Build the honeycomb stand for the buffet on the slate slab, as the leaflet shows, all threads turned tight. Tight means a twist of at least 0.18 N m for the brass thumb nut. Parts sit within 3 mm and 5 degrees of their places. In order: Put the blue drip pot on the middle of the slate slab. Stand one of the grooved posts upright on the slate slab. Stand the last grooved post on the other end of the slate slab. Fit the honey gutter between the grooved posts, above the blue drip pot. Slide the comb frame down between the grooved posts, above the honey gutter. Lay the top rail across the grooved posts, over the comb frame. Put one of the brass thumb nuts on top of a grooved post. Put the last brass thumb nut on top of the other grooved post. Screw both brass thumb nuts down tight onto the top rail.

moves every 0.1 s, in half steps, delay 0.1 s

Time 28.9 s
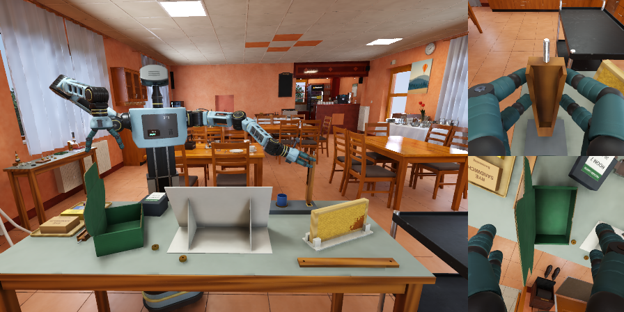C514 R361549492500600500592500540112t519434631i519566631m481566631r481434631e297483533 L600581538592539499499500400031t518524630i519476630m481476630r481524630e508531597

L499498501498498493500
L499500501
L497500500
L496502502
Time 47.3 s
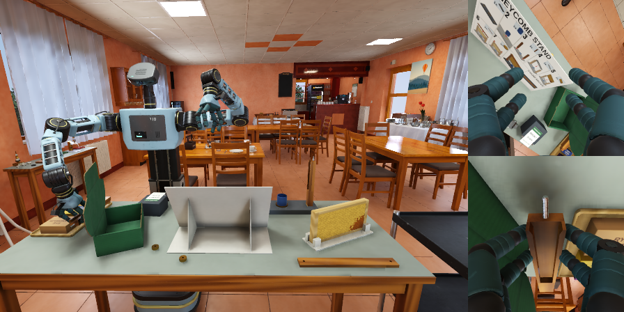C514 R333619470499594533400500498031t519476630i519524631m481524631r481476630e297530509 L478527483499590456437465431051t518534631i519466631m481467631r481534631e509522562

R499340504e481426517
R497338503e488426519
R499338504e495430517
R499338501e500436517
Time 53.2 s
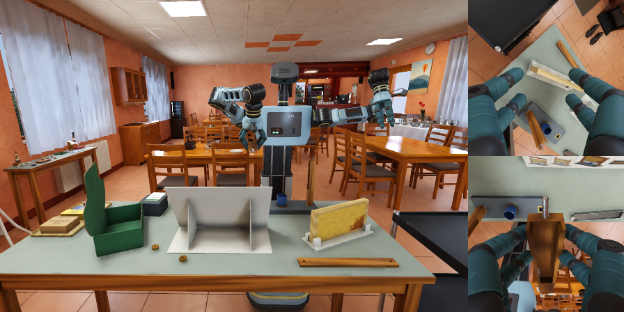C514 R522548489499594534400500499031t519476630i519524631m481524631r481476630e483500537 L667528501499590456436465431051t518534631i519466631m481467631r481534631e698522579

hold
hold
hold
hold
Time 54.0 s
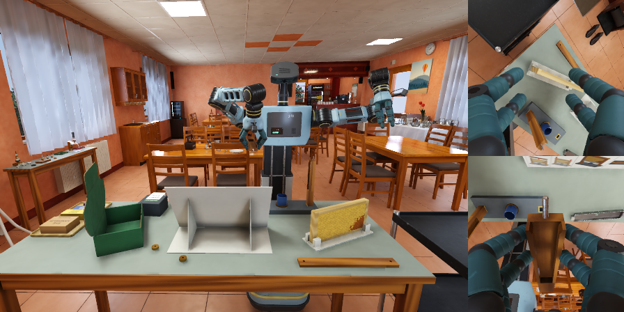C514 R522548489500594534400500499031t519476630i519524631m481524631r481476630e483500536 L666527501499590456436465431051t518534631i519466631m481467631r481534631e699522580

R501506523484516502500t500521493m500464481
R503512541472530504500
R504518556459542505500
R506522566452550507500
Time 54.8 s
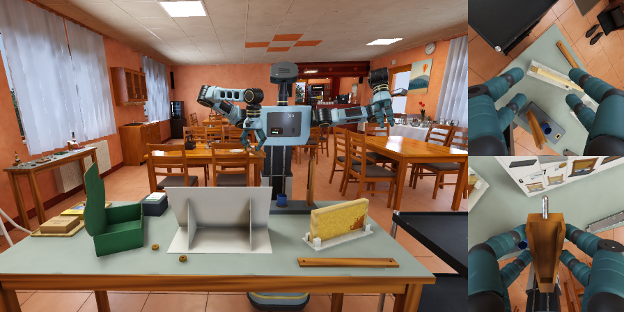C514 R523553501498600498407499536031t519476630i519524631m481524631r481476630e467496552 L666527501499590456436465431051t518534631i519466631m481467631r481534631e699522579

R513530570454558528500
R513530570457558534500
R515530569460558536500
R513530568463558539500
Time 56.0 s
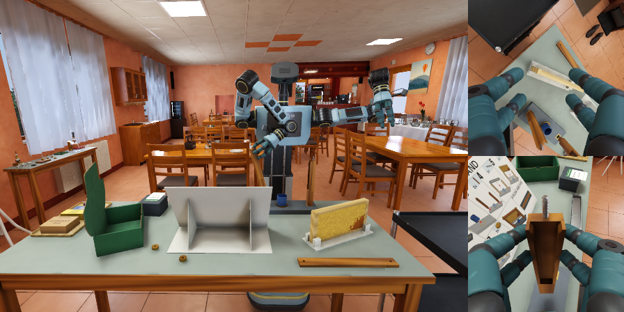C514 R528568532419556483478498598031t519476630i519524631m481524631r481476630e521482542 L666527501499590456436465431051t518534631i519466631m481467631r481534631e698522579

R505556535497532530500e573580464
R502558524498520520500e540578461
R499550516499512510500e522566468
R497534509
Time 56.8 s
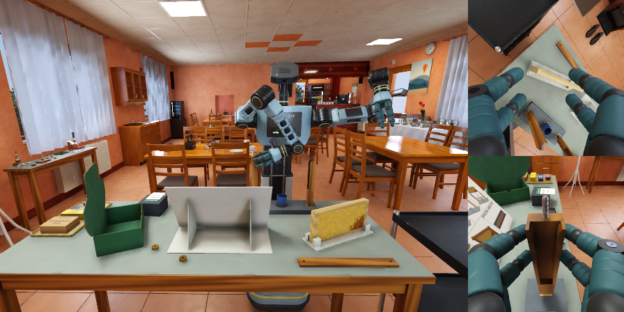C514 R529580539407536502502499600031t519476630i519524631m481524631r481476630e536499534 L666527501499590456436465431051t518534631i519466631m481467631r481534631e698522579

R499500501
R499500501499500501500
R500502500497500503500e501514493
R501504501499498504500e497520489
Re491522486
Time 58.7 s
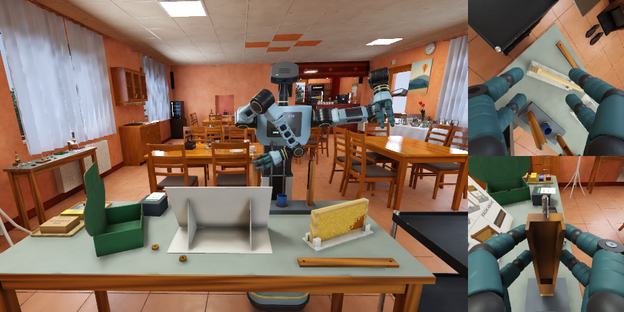C514 R530584539406534502502500600031t519476630i519524631m481524631r481476630e536504531 L666527501499590456436465431051t518534631i519466631m481467631r481534631e698522579

R499512501e494524489
R497512503e490526488
R497512503e490526488
R497512503
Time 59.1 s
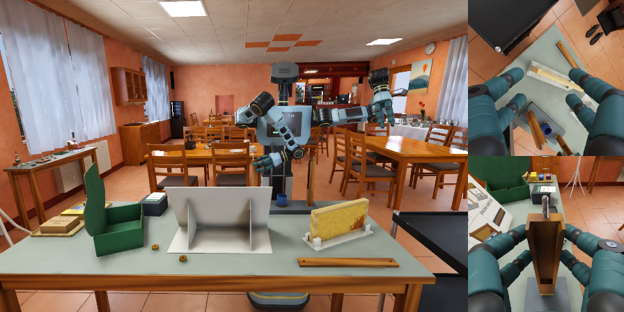C514 R530586539406534502502500600031t519476630i519524631m481524631r481476630e535507530 L666527501499590456436465431051t518534631i519466631m481467631r481534631e698522579

R499512504
hold
hold
R497500503
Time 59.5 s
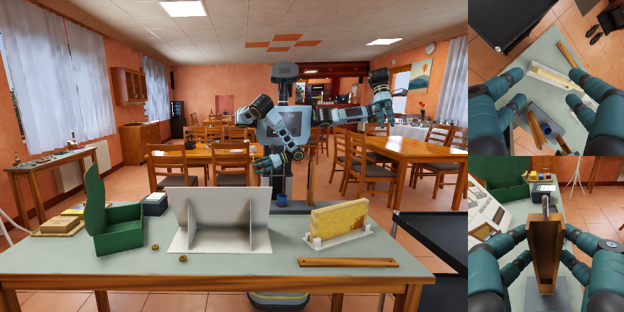C514 R530588539406534502502500600031t519476630i519523631m481524630r481476630e534510529 L666527501499590456436465431051t518534631i519466631m481467631r481534631e699522579

hold
hold
hold
R499500501
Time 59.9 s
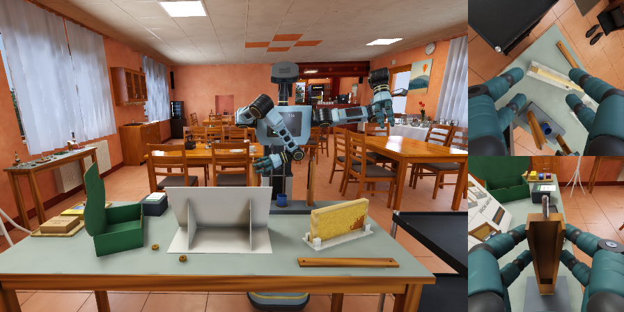C514 R530588539406534501502500600031t519476630i519523631m481524630r481476630e534510529 L666527501499590456436465431051t518534631i519466631m481467631r481534631e698522579

hold
Rt500517494i500470486m500470486r500530487
Rt500507498i500488496m500488496r500512496
Rt500499500i500501500m500501500r500499500
Rt500497500i500503500m500503500r500497500
Rt500495500i500505500m500504500r500495500
Rt500492500i500508500m500508500r500492500
hold
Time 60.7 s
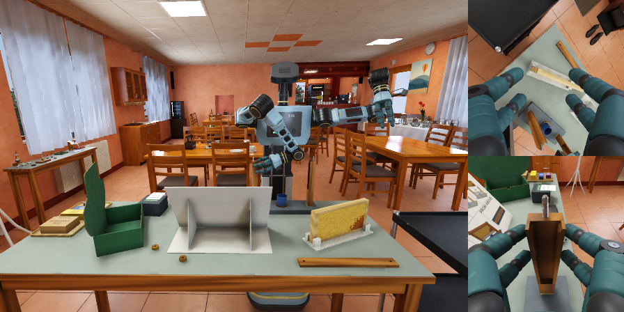C514 R530588539406534501502500600038t519472630i519527631m481527631r481473631e534510529 L666527501499590456436465431051t518534631i519466631m481467631r481534631e698522579

Rt500496501
Rt500499501
R497498503
R497496503
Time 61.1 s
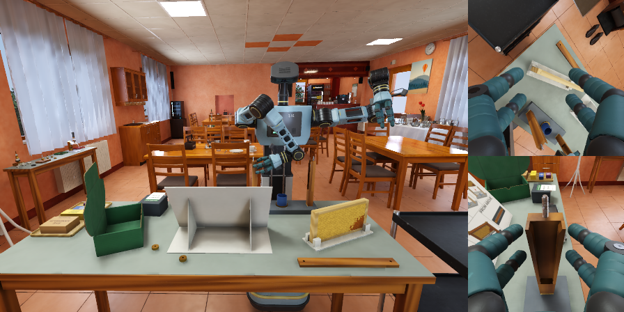C514 R530588539406534501502500600051t519466631i519533631m481533631r481466631e534510529 L666527501499590456436465431051t518534631i519466631m481467631r481534631e698522579

R497486503
R497472503
R499454501
R499442501t500495500i500505500m500505500r500495500
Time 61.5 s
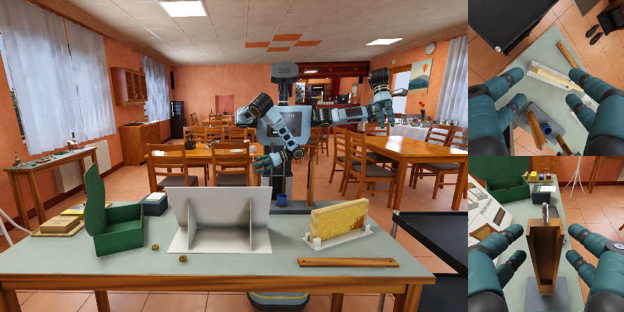C514 R530584539406535501502500600051t519466631i519533631m481534631r481466631e533507529 L666527501499590456436465431051t518534631i519466631m481467631r481534631e698522579

R497444503t500493500i500508500m500507500r500493500
R497454503
R497470503
R499484501
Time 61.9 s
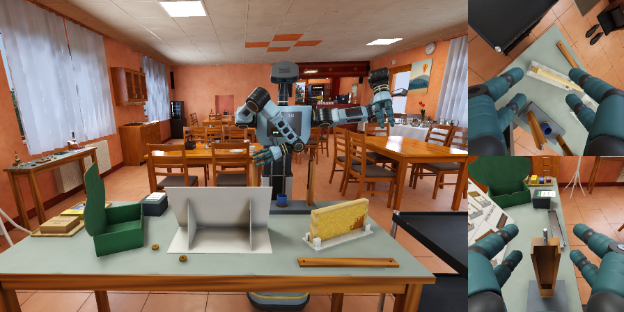C514 R530577539406535501501500600064t519460631i519540631m481539631r481461631e530502530 L666527501499590456436465431051t518534631i519466631m481467631r481534631e698522579

Rt500499500
hold
hold
R497498503
R497492503e503494500 L497490503e500492500
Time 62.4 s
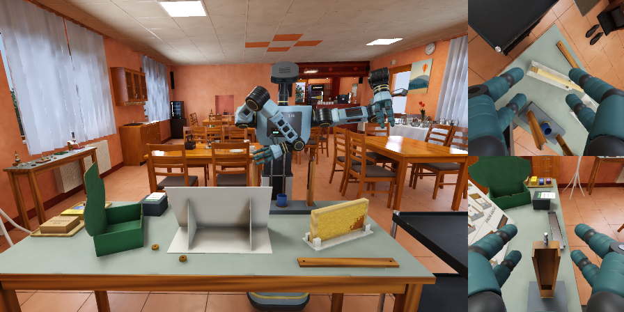C514 R530575539406535501502500600066t519459631i519541631m481540631r481460631e530500531 L666527501499590456436465431051t518534631i519466631m481467631r481534631e698522579

R497476503e503480500 L497474503e500476500
R497458503e501462499 L497456503e499460499
R497442503e500446500 L497440503e500446497
R497432503e499436501 L497430503e498438496
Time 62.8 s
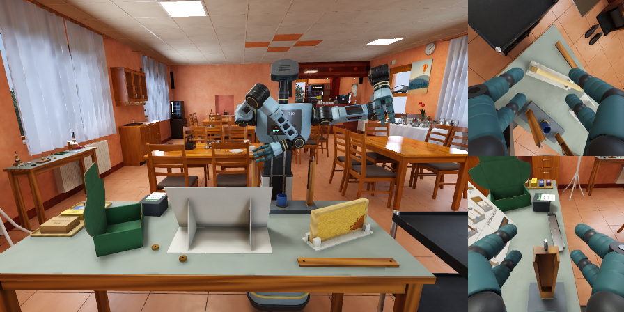C514 R530571539406534501502500600066t519459631i519541631m481540631r481460631e530497531 L666523501499590456436465431051t518534631i519466631m481467631r481534631e698519579

R497432503e499436501 L497430503e498436496
R497436503e501440501 L497436503e500438497
R497442503e503444500 L497442503e500442500
R499454501e507452498 L497454503e502448504
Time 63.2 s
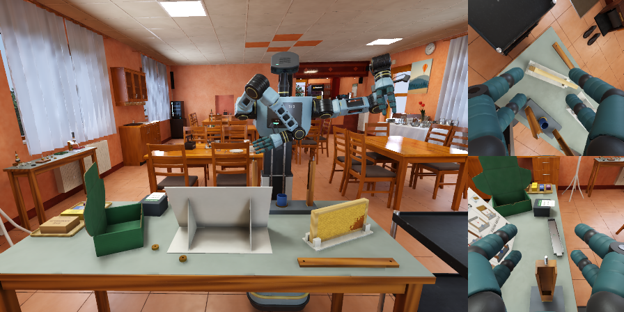C514 R530559539406535501502500600066t519459631i519541631m481540631r481460631e529484531 L666511501499590456436465431051t518534631i519466631m481467631r481534631e698506579

R499472501 L497470503e502464504
hold
hold
hold
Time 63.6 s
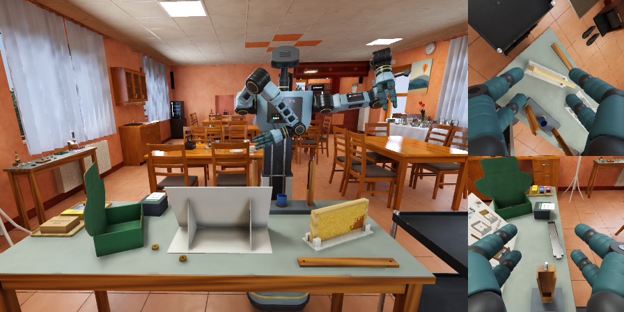C514 R530556539406534501502500600066t519459631i519541631m481540631r481460631e530481531 L666507501499590456436465431051t518534631i519466631m481467631r481534631e699502579

hold
L497498503 B499497500
B494489500
B488476501
B482463501
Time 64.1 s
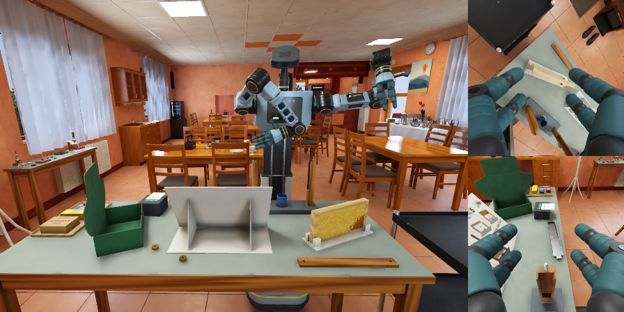C514 R529556539406534502502500600066t519459631i519541631m481540631r481460631e528480532 L666508501498590456436465431051t518534631i519466631m481467631r481534631e697502580

B477454501
B474449501
B474448501
B476451501
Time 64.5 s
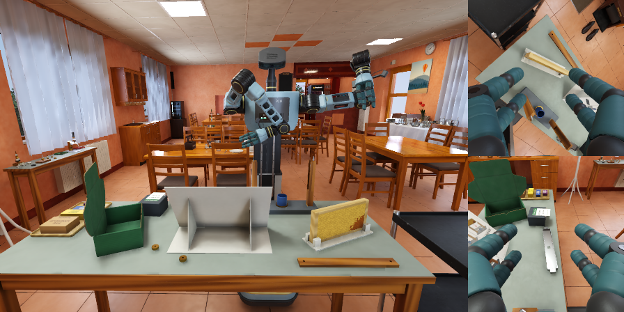C514 R505556551406535501501500600066t519459631i519541631m481540631r481460631e504480544 L642507514499590456436465431051t518534631i519466631m481467631r481534631e672502593

B479459502
B484469501
B490481500
hold
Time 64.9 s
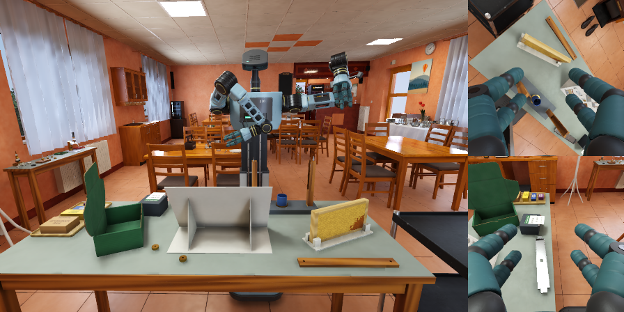C514 R490556559406535501501500600066t519459631i519541631m481540631r481460631e492480550 L627507522499590456437465431051t518534631i519466631m481467631r481534631e660502600

hold
hold
hold
hold
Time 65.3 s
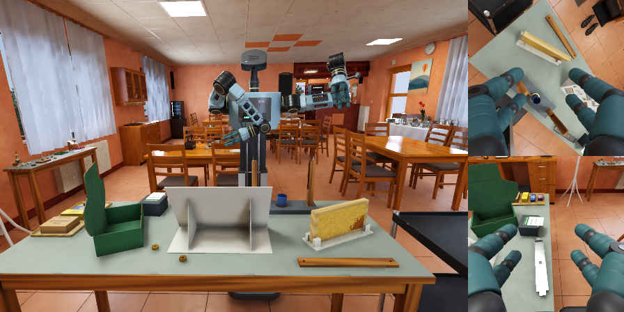C514 R490556559406534501501500600066t519459631i519541631m481540631r481460631e490480551 L627508522499590456437465431051t518534631i519466631m481467631r481534631e658502601

hold
hold
hold
hold
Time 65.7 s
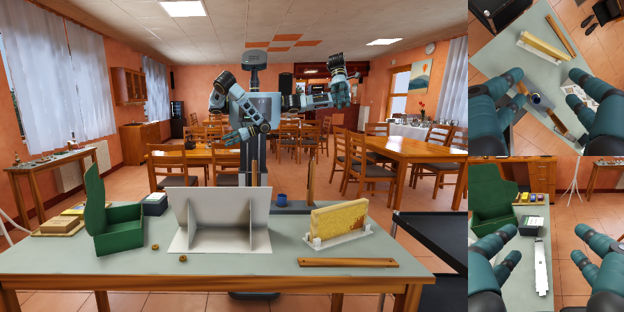C514 R489555560406535501501500600066t519459631i519541631m481540631r481460631e490480551 L626507523499590456436465431051t518534631i519466631m481467631r481534631e658502601

hold
hold
hold
hold
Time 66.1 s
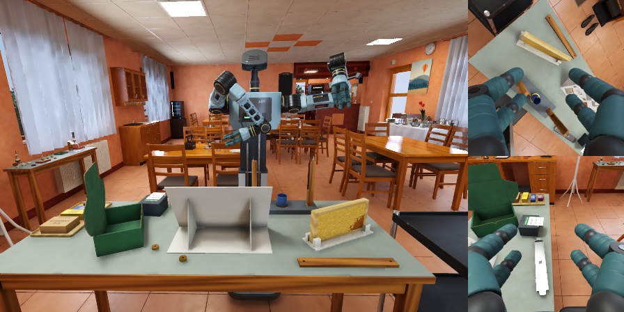C514 R490555559406534501501500600066t519459631i519541631m481540631r481460631e490480551 L627508522499590456437465431051t518534631i519466631m481467631r481534631e658502601

hold
R497506500501500496500
R497516497507502487500
R498534493515502476500e459518483
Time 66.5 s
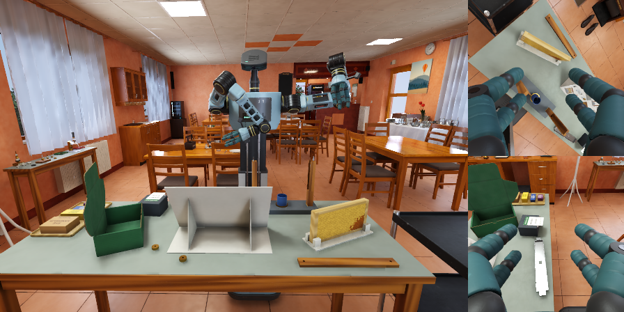C514 R490556559406535501501500600066t519459631i519541631m481540631r481460631e490480551 L626507523499590456437465431051t518534631i519466631m481467631r481534631e658502601

R495552490522504463500e433530475
R495570485526504450500e407542470
R495586482528506438500e386554472
R497600480529506428500e365568480
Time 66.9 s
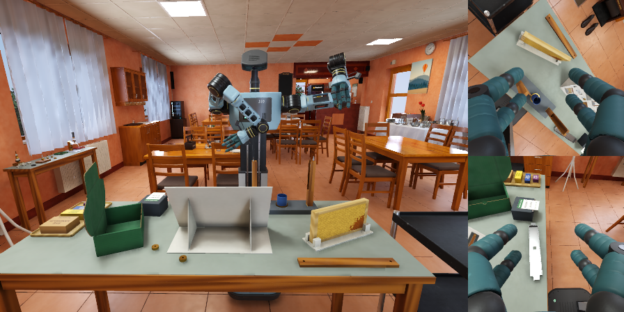C514 R490563558414551507502489599066t519459631i519541631m481540631r481460631e480484548 L627507523499590456437465431051t518534631i519466631m481467631r481534631e658502601

R494610478526508420500e348582494
R489616476520508417500e333592513
R479618472513510416500e327596537
R464616471505510419500e329596561
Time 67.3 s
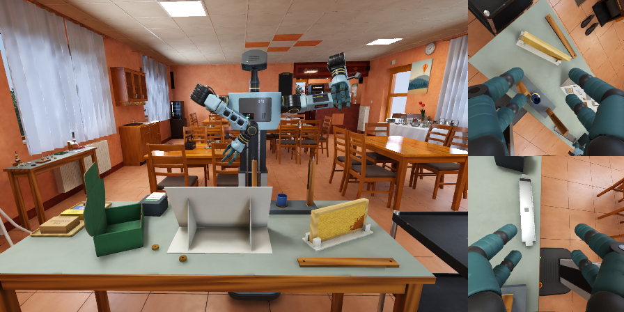C514 R490584553447582523497472596066t519459631i519541631m481540631r481460631e450501547 L627507522499590456437465431051t518534631i519466631m481467631r481534631e658502601

R444614472495510427500e331592591
R423608477486510437500e343582613
R402600484479508450500e359570631
R385588496473506461500e381546638
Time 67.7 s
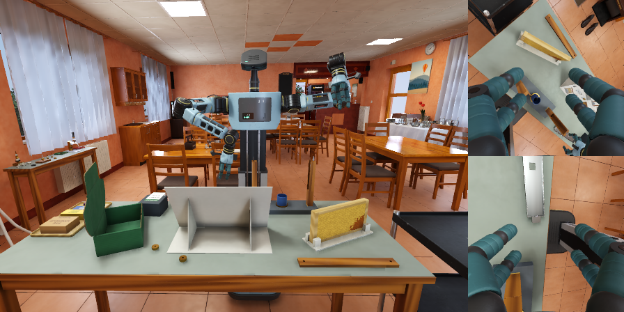C514 R484601549482595525492474596066t519459631i519541631m481540631r481460631e430512558 L626507522499590456437465431051t518534631i519466631m481467631r481534631e658502601

R376574506472504474500e401528640
R373560515473502485500e422516635
R379546520476500494500
R392534524479500499500
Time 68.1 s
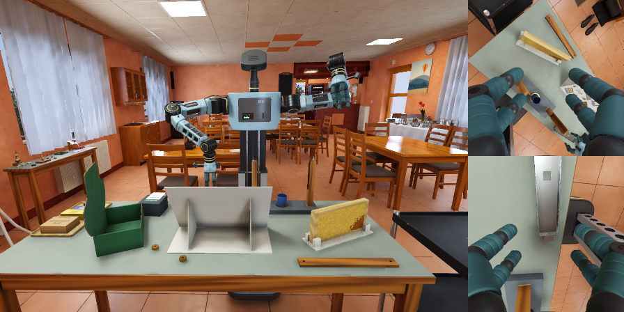C514 R465615548500599512492489599066t519459631i519541631m481540631r481460631e412519580 L626507523499590456437465431051t518534631i519466631m481467631r481534631e658502601

R414522524483498503500
R441514519489498503500
R468506511
hold
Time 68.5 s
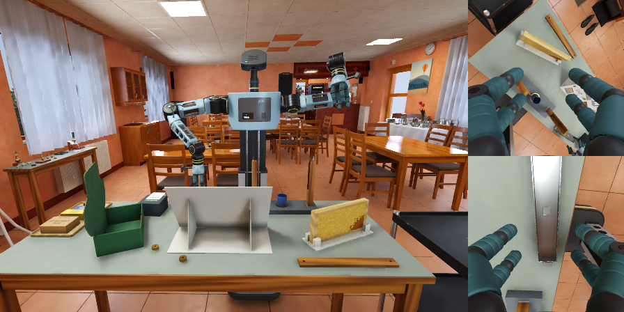C514 R450619551501600501491499600066t519459631i519541631m481540631r481460631e407518594 L626507523499590456437465431051t518534631i519466631m481467631r481534631e658502601

hold
hold
hold
hold
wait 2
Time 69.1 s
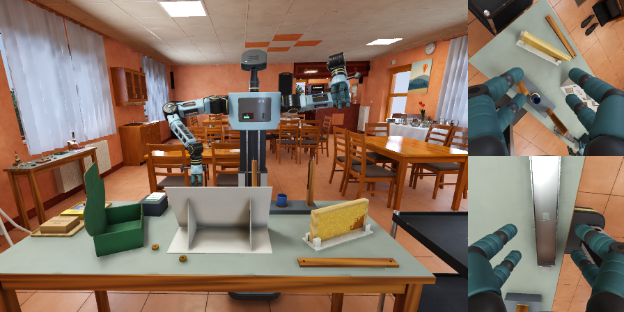C514 R448620552500600500491500600066t519459631i519541631m481540631r481460631e406517595 L626507523499590456437465431051t518534631i519466631m481467631r481534631e658502601

hold
R501510501
R501524501
R501540501499500501500
R501548501
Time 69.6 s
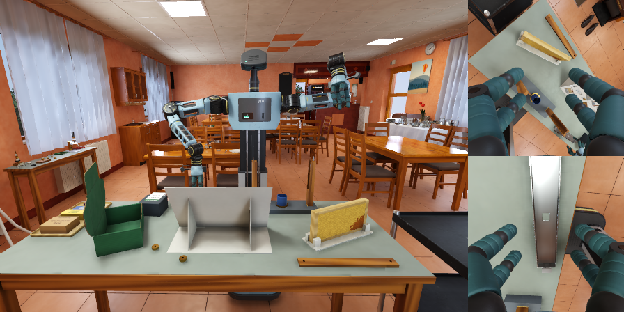C514 R448622552500600501491500600066t519459631i519541631m481540631r481460631e407518594 L626507523499590456437465431051t518534631i519466631m481467631r481534631e658502601

R500544503
R500534503
R500520503
hold
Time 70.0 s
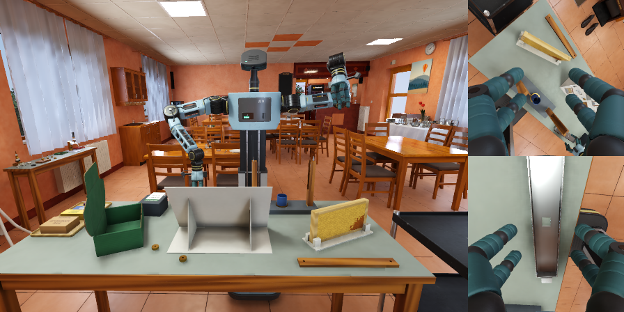C514 R448629552499600500491500600066t519459631i519541631m481540631r481460631e408521590 L626507522499590456437465431051t518534631i519466631m481467631r481534631e658502601

R500502503499500499500
hold
hold
hold
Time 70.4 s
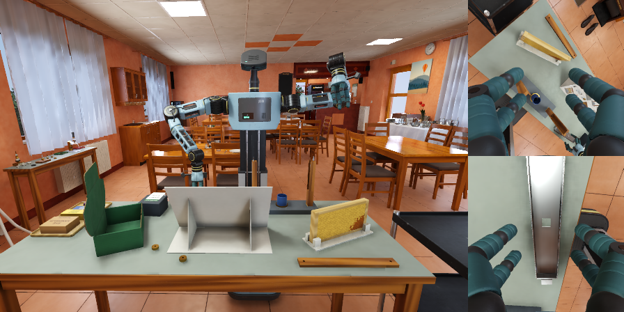C514 R448630552500600500491500600066t519459631i519541631m481540631r481460631e408522590 L626507523499590456437465431051t518534631i519466631m481467631r481534631e658502601

R499512501
R499526501
R500542503
R500552503
R500556503
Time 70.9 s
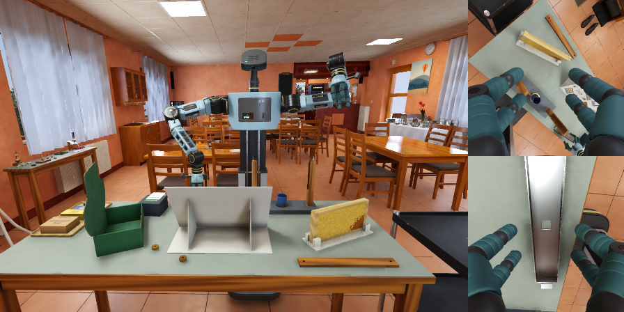C514 R448633552500600500491500600066t519459631i519541631m481540631r481460631e409523588 L626507523499590456437465431051t518534631i519466631m481467631r481534631e658502601

R499554501
R499544501
R499534501
R501520501
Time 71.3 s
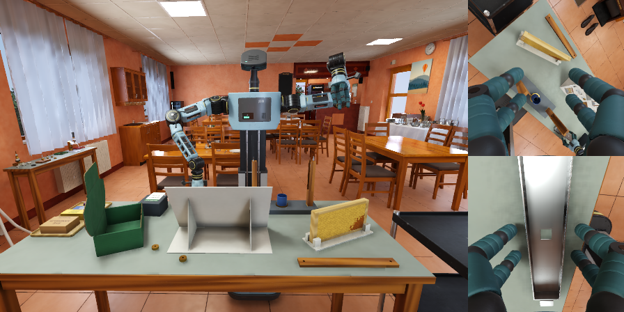C514 R448643552500600500491500600066t519459631i519541631m481540631r481460631e413529584 L626507522499590456437465431051t518534631i519466631m481467631r481534631e658502601

hold
hold
Rt500506500i500493500m500494500r500507500
R499500501t500512500i500487500m500488500r500513500
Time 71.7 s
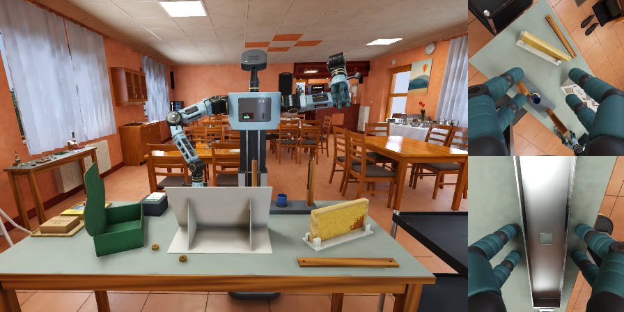C514 R448645552500600500491500600066t519459631i519541631m481540631r481460631e413529584 L626507523499590456437465431051t518534631i519466631m481467631r481534631e658502601

Rt500512500m500488500
Rt500502500i500497500m500497500r500503500
Rt500507498i500488498m500488498r500512498
Rt500514496i500477494m500477494r500523494
Rt500520495i500470491m500470491r500530491
Rt500518495
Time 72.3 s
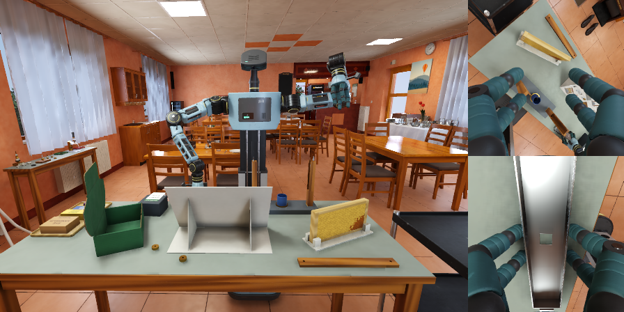C514 R448645552500600500491500600044t519470630i519530631m481530631r481470631e413529584 L626507523499590456437465431051t518534631i519466631m481467631r481534631e658502601

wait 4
R501496501
R501484501
R500468500
R499450501
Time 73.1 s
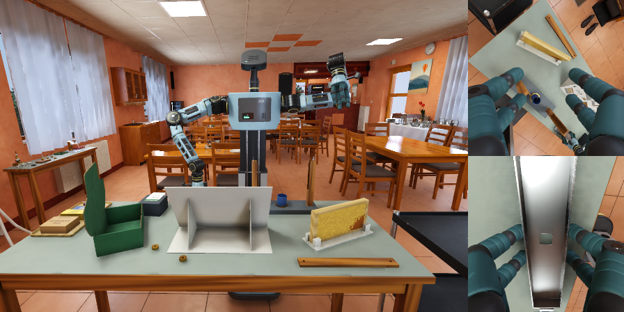C514 R448644552500600500491500600044t519470630i519530631m481530631r481470631e413529584 L626507522499590456437465431051t518534631i519466631m481467631r481534631e658502601

R499442504
R500444503
R500454503
R501470501
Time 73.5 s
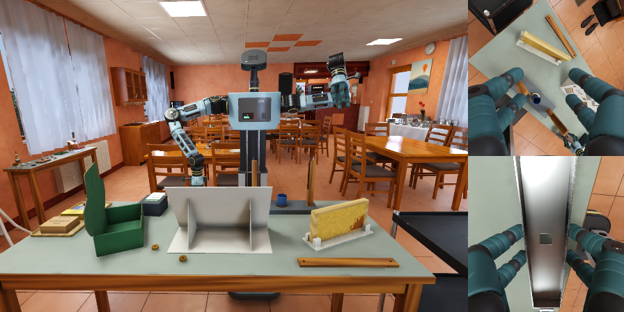C514 R448635552500600499491501600044t519470630i519530631m481530631r481470631e410525588 L626507523499590456437465431051t518534631i519466631m481467631r481534631e658502601

hold
hold
R499496501
hold
hold
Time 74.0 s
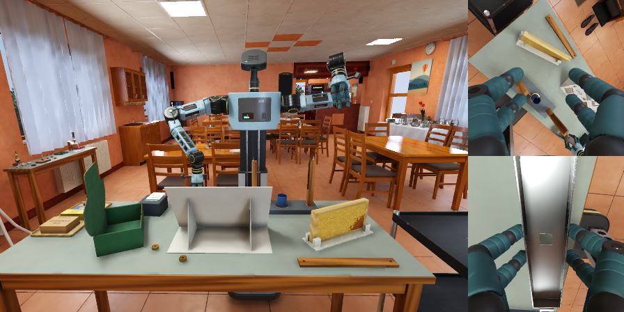C514 R448632552500600500491500600044t519470630i519530631m481530631r481470631e409523589 L626507522499590456437465431051t518534631i519466631m481467631r481534631e658502601

R500478503
R501454501
R507418498
R517388497
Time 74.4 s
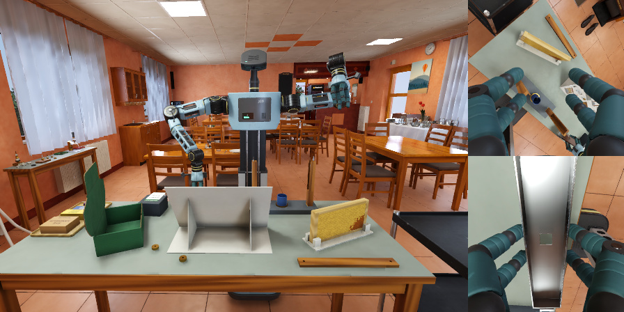C514 R448628552500600499491501600044t519470630i519530631m481530631r481470631e408522591 L626507522499590456437465431051t518534631i519466631m481467631r481534631e658502601

R537368491
R556360484501502501500
R572358480
R583360477503502500500e506480464 L501500501
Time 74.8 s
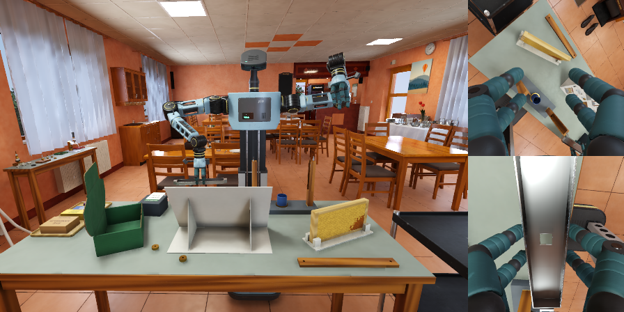C514 R454607550500600499491501600044t519470630i519530631m481530631r481470631e406516597 L626507523499590456437465431051t518534631i519466631m481467631r481534631e658502601

R588360476501502499500e513478449
R588360476e519476436
R590362478500502500500e526470423
R593364478
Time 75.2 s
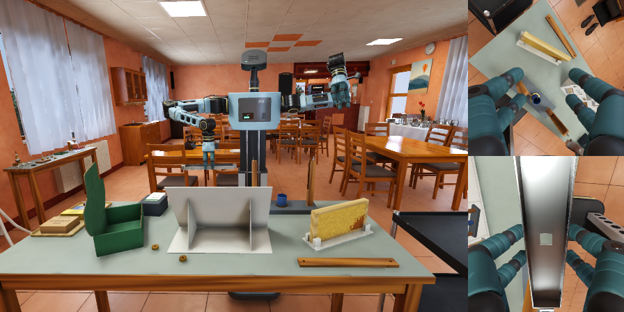C514 R469584545500600500493500600044t519470630i519530631m481530631r481470631e407513590 L626507522499590456437465431051t518534631i519466631m481467631r481534631e658502601

R604372477500502500500
R615386477501502499500
R634414475501502499500
R649442476501504499500
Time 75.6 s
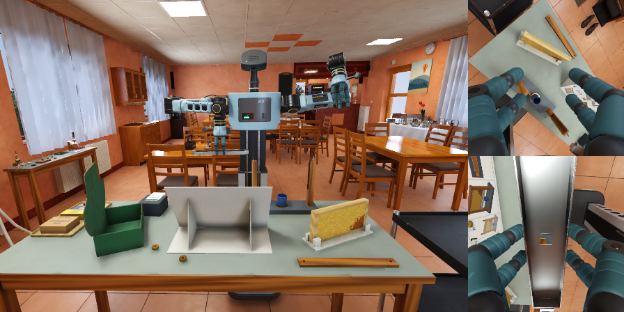C514 R485564541500600500494500600044t519470630i519530631m481530631r481470631e414507575 L626507523499590456437465431051t518534631i519466631m481467631r481534631e658502601

R659466480501504499500e627478381
R664482484501504499500e639482394
R667492490500504497500e645486411
R667496495499504499500
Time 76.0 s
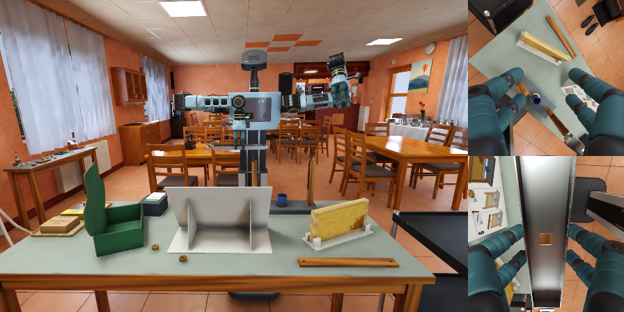C514 R515559537499600501496499600044t519470630i519530631m481530631r481470631e440503551 L627508522499590456437465431051t518534631i519466631m481467631r481534631e658502601

R667498501499504499500
R666498505500504497500
R664500510498504496500
R659504513498504496500
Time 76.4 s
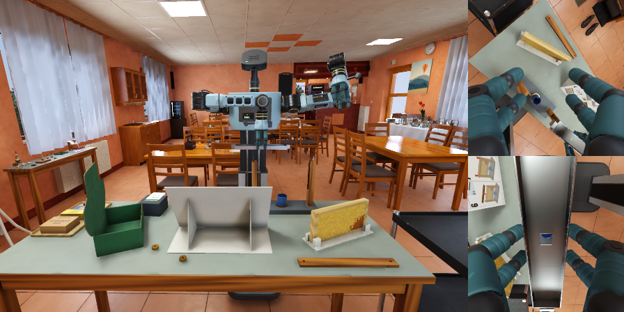C514 R542558537499600501499499600044t519470630i519530631m481530631r481470631e466502543 L627508522499590456437465431051t518534631i519466631m481467631r481534631e658502601

R639518513
R615536512498504496500
R578552511
R547562506
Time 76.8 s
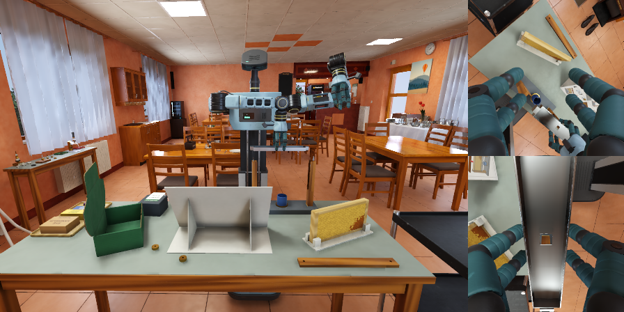C514 R561562538499600501500499600044t519470630i519530631m481530631r481470631e483504544 L627508523499590456437465431051t518534631i519466631m481467631r481534631e658502601

R521560504
R507550501499500499500
R501532501t500517496m500471490r500529490
hold
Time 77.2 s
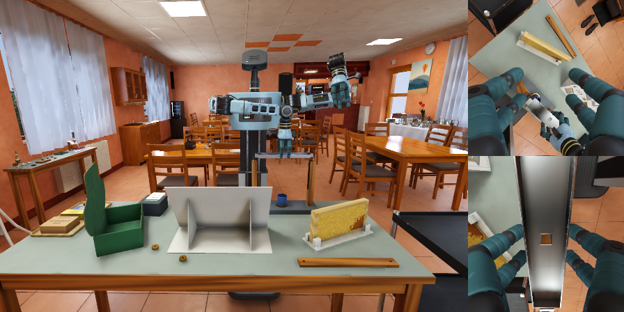C514 R565571538500600501501499600044t519470630i519530631m481530631r481470631e489508545 L626507522499590456437465431051t518534631i519466631m481467631r481534631e658502601

hold
hold
R497500503
hold
hold
